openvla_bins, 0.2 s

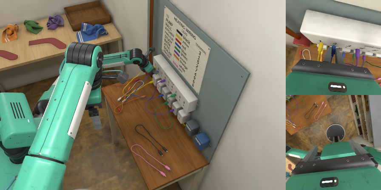R -142 48 733, 1 67 74, 16 73 -66, 110. L 78 -149 1492, 56 34 76, 42 68 -61, 14. Base. Camera 2110, -1 -67 -74

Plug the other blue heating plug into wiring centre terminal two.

128 128 128 128 128 128 255 131 128 130 130 131 125 1 128 128 128
